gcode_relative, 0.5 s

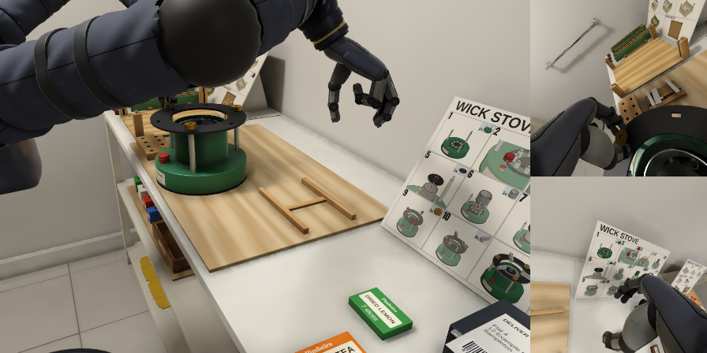R 610 -330 261, 0 1 -100, 77 -64 0, 56, tips 15 11 124, 24 82 125, 6 82 126, -10 40 66, -21 39 60. L 451 167 183, 1 1 -100, 3 -100 -1, 20, tips 15 -28 124, 24 -64 126, 6 -63 125, -10 -41 66, -22 -39 59. Base. Camera 103 -832 479, 49 76 -43, 85 -53 2

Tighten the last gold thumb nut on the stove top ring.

T2 G91 G1 X-0.2 Y0.9 Z0.3 A-0.2 B0.0 C-51.5 S2.9
T2 M100 (thumb) 1.0 -7.0 -1.7
T2 M100 (index) -0.5 3.9 -1.1
T2 M100 (middle) 0.0 2.9 -0.4
T2 M100 (ring) 0.1 0.1 -4.2
T2 M100 (little) 1.2 0.0 -4.5
